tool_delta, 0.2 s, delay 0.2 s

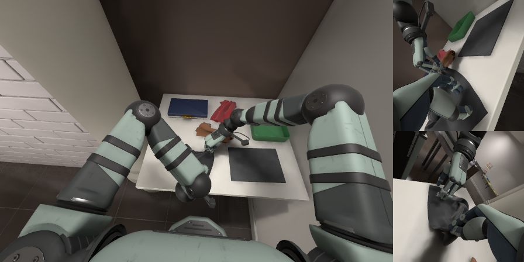R 68 608 326, -4 100 -2, -94 -5 -33, 0, tips 12 37 104, 21 38 104, 5 41 105, -9 36 47. L 24 636 207, 1 100 4, -40 4 -92, 35, tips 13 -16 104, 20 -63 105, 5 -63 105, -8 -34 56. Base. Head 5 54. Camera 672, 0 81 58, 100 0 0

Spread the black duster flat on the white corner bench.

R500500500500500500500t505531482i493486492m498485491r500499500 L502504504500500500501t500501500i500500500m500500500r500501500 B500500500
